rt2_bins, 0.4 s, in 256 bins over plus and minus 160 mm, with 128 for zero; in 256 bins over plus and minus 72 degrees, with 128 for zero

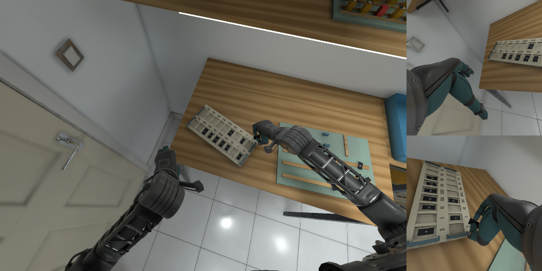R 433 -325 67, -1 6 -100, 100 2 -1, 3, tips 18 33 107, 19 57 107, 7 45 63, -11 43 56. L 368 47 179, 0 0 -100, -100 0 0, 96, tips 15 12 123, 21 -106 124, 4 -106 125, -13 -107 122. Base. Head -15 66. Camera 217 -16 756, 39 -11 -92, -27 -96 0

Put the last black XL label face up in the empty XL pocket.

0 156 169 114 124 128 174 255 128 128 128 128 128 128 128 128 128 128 128 128 128 128 128 128 128 128 0 128 128 128 128 128 128 128 128 128 128 128 128 128 128 128 128 128
